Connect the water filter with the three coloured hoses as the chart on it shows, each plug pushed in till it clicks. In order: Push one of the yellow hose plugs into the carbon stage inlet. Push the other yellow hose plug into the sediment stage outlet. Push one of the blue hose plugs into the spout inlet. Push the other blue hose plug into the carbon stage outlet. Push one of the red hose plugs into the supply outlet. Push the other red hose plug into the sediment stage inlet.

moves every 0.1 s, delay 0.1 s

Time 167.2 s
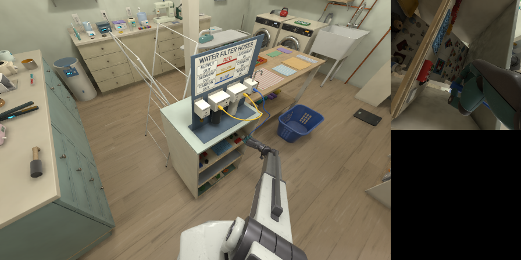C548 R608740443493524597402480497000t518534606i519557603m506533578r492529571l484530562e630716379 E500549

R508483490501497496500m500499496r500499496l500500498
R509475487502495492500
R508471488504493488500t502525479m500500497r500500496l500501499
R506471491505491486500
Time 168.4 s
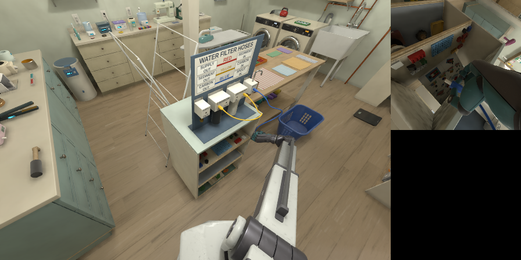C548 R613713433470518594411532466000t519535606i519558603m507533570r492528564l483531556e638681378 E500549

R501481498504489485500
R501480498505489485500
R501480498504488485500
R501480498504488485500
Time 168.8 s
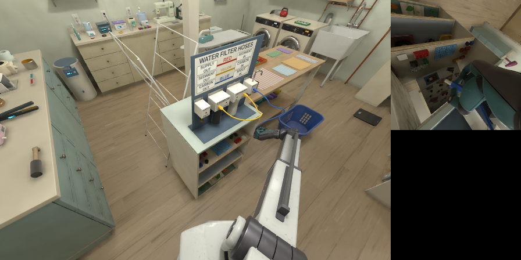C548 R613704432460519589427552456000t519535606i519558603m507533570r492528564l483531556e639669380 E500549

R502480498504488485500
R501481498504488486500
R501480499503488486500t502525478i505478484
R501479500503487486500
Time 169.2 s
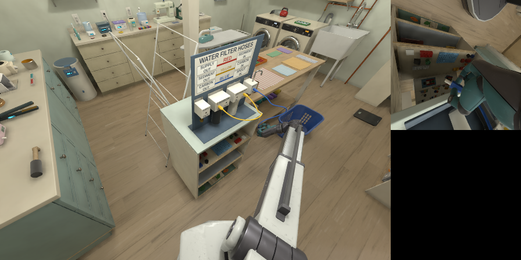C548 R614696430449524582449569448000t519535606i519558603m507533570r492528564l483531556e638656383 E500549

R501479499503487486500
R501478499504487486500
R500477499504487486500
R500477500503487487500
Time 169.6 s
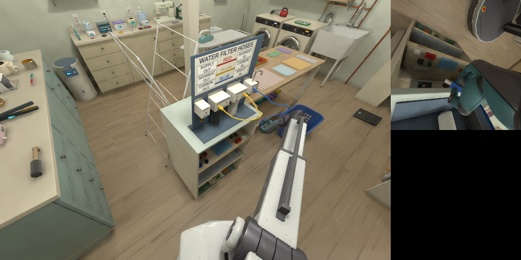C548 R614687429439531573475580445000t518535605i519559605m507533570r492528564l483531556e635643386 E500549

R500476500503487487500
R499476500503487487500
R499475500502486486500
R499474501502486486500
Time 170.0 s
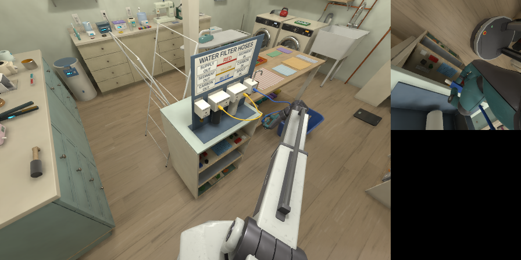C548 R614678429433540562502585447000t518535605i519559605m507533570r492528564l483531556e631630389 E500549

R498473501502486487500
R497473500502486487500
R497472500503486487500
R497471500503486487500
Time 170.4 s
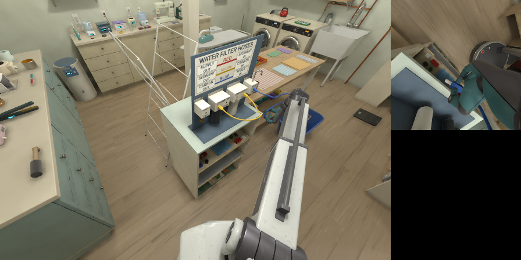C548 R613667428430552549529583453000t518535605i519559605m507533570r492528564l483531556e626616392 E500549

R496470500502487486500
R495469499502486486500
R493469499502486487500
R492470499502486487500
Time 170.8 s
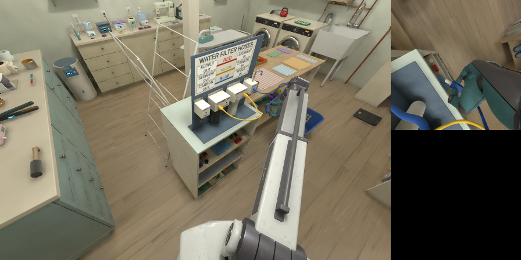C548 R612654427433564537554577465000t518535605i519559605m507533570r492528564l483531556e618603393 E500549

R492470498502487487500
R490470497503487487500
R488470497503486487500
R485472496503485487500
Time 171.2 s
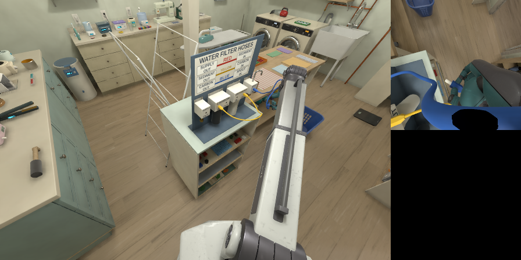C548 R609642426440575527573565480000t518535605i519559605m507533570r492528564l483531556e608590392 E500549

R483474496503486487500
R479478495503486487500t503525480i507475478
R476481494503485488500
R472486493503485489500
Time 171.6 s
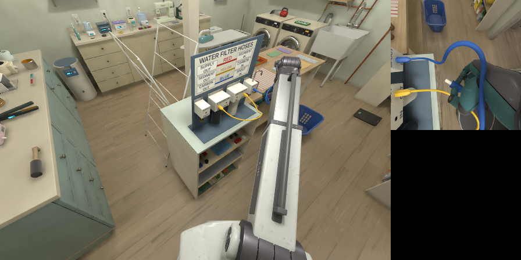C548 R602631423451585519586550499000t519535605i519559605m507533570r492528564l483531556e595581388 E500549

R469491492503484489500
R466498491503484490500
R463503491503484491500
R459510491503483492500
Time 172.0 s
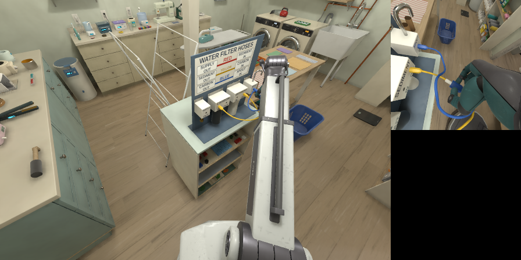C548 R590627419461591513591535522000t519535605i519559605m507533570r492528564l483531556e579579380 E500549

R456516492502483492500
R458524494502485493500
R462529498502487495500
R471530503501491498500
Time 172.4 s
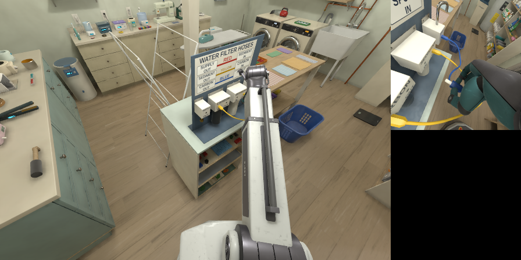C548 R573634416471595508587523545000t519535605i519558604m507533570r492528564l483531556e562586372 E500549

R479528506501495499500
R488522507
R492517506500499500500
R497509504
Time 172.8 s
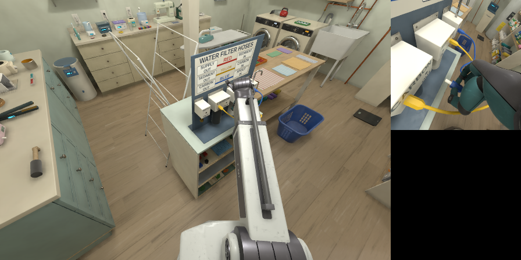C548 R563645417473596507583520553000t519535605i519558604m507533570r492528564l483531556e555596372 E500549

R500503501
hold
hold
hold
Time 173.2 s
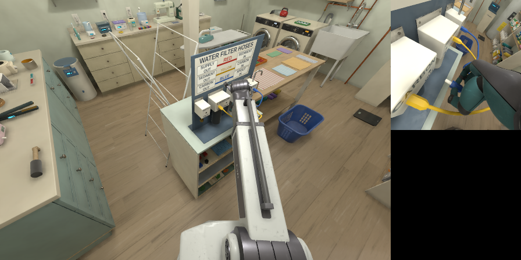C548 R562648418473596507582520553000t519535605i519558604m507533570r492528564l483531556e554598372 E500549

hold
R501500501
R502500501
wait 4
R495499509502496501500
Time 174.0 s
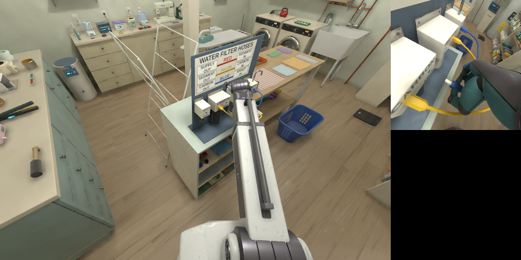C548 R562648418473596507582520553000t519535605i519558604m507533570r492528564l483531556e554598372 E500549

R490497518503493502500
R489498518502494502500
R492499514
R494500510
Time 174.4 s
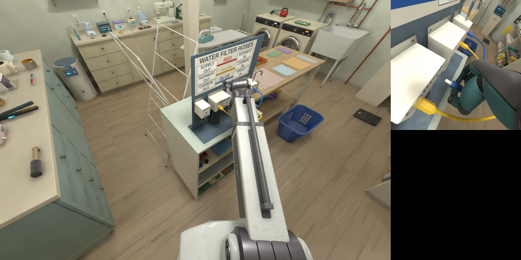C548 R559647423470595507578520559000t519535605i519558604m507533570r492528564l483531556e554598376 E500549

R495500508
R496500507
R497500506
R498499504
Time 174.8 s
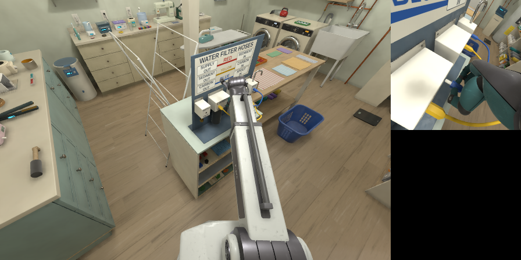C548 R556647427470595507578520560000t519535605i519558604m507533570r492528564l483531556e552598379 E500549

R499497503
R499497502
R499497501
R498499502
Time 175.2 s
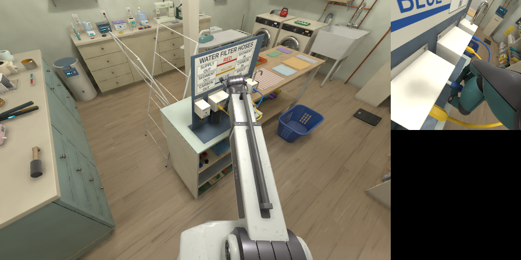C548 R555646428470595507578520559000t518535605i519559604m507533570r492528564l483531556e551597380 E500549

R498501503
R498502503
R498501503
hold
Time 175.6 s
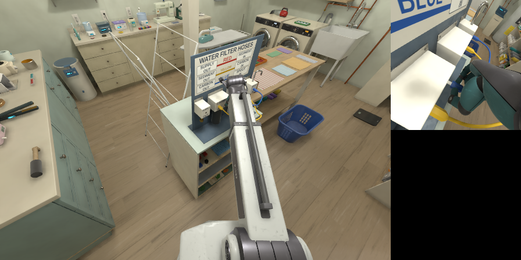C548 R555646428470595507578520559000t518535605i519559604m507533570r492528564l483531556e551597381 E500549

hold
R497500503501504500500
R495500505502508501500
R493501506504510502500
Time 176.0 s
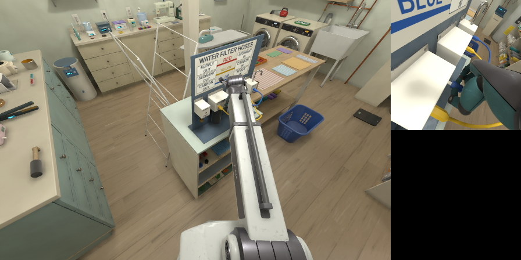C548 R555646428470595508579520558000t517535605i519559604m507533570r492528564l483531556e550598381 E500549

R492501507505510503500
R493500507502509502500
R491499509499507500500
R491500510497505498500
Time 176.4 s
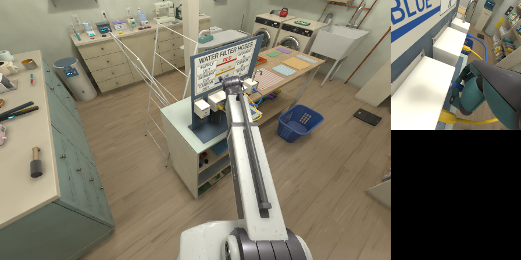C548 R554646430469593517586520547000t514536605i519559605m507533570r492528564l483531556e547598381 E500549

R490501510497504498500
R490503510498502498500
R490503511498500499500
R490502510498499499500
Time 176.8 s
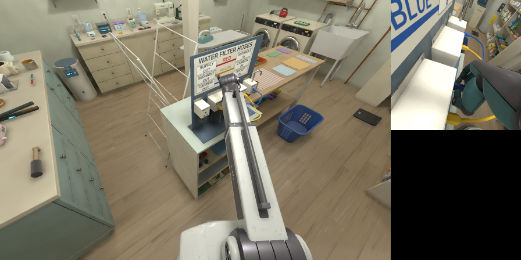C548 R553646431472595516590519540000t510537605i519559604m507533570r492528564l483531556e544598385 E500549

R490500508
R489499508
R490498507499498500500
R492498503500494500500
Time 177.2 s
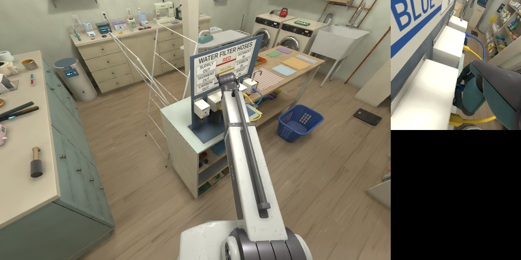C548 R552646432473595515590519540000t509537604i519558604m507533570r492528564l483531556e543598386 E500549

R495498500501491500500t509519487i504480486
R496498500t503507496i502492496
R495498501500497500500t499500500i500500499r500499500
Rt499499499i500500499r500499500
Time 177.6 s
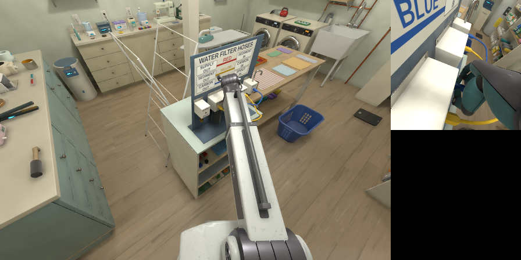C548 R553646431471595514586519547000t510537605i519560604m507533570r492528564l483531556e545598383 E500549

Rr500501500
Rt500499499i500498499r500501500
Rt500497500i500499499m500500501
Rt500496500i500500499
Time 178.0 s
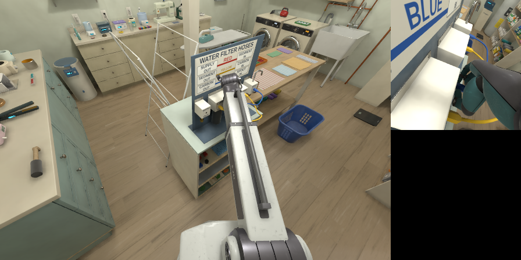C548 R552646431471595514586520547000t509536604i518564605m507533570r492529564l483531556e546597383 E500549

R500501499500499500500
R505503493501496501500t503496500i499502500m500501506r500500503l500500505
R511505487502493501500t506497500i499501500m499502509r499500503l500500509
R513505486502493501500t506496500i499503500m499502509r499502509l500499508
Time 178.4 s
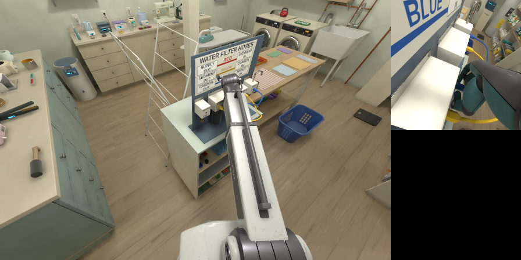C548 R553646430470594514585520550003t510531604i518565605m507533572r493529565l483531558e547598382 E500549

R511504489501494501500t504498500i499503500m500501504l500501505
R507503494t503499500i500501500m500501503r500500505l500502504
R503501498500499500500m500501503r500501503l500502504
Rr500501503l500501502
